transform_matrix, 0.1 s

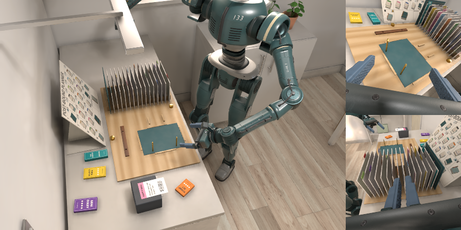R 308 -521 262, 55 72 -41, 83 -54 16, 10. L 548 146 149, 24 -85 -46, -95 -30 7, 110. Base. Camera 1266 677 1199, -53 -46 -72, -67 74 2
right matrix: 0.111 0.826 0.553 0.308 0.427 -0.542 0.724 -0.521 0.898 0.156 -0.412 0.262; gripper: 0.010
left matrix: 0.202 -0.950 0.239 0.548 -0.423 -0.304 -0.854 0.146 0.884 0.071 -0.463 0.149; gripper: 0.110
base: 0.000 0.000 0.000

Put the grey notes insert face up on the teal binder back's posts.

right matrix: 0.199 0.839 0.507 0.315 0.469 -0.536 0.702 -0.486 0.861 0.098 -0.500 0.236
left matrix: 0.202 -0.950 0.239 0.548 -0.423 -0.304 -0.853 0.146 0.883 0.071 -0.463 0.149
